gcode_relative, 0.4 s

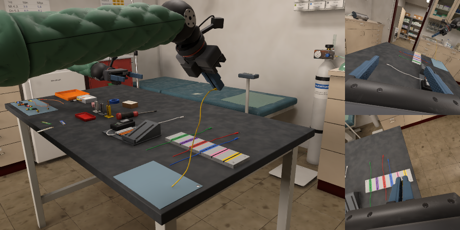R 960 104 242, 44 48 -76, 74 -68 -1, 4. L 576 623 171, 89 -44 -7, -44 -90 5, 110. Camera 959 -648 391, -15 94 -29, 99 15 -3

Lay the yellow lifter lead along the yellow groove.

T1 G91 G1 X49.7 Y59.9 Z-51.3 A0.5 B-0.6 C0.0 S0.0
T2 G91 G1 X-0.9 Y0.5 Z0.2
